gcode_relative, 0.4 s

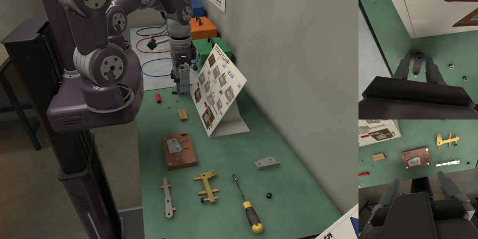R 284 -43 341, 0 0 -100, 0 -100 0, 94. L 342 446 21, 0 0 -100, -30 -95 0, 40. Base. Camera 169 -817 758, 10 80 -59, 99 -16 -6

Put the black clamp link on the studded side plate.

T2 G91 G1 X-0.3 Y0.1 Z-5.9
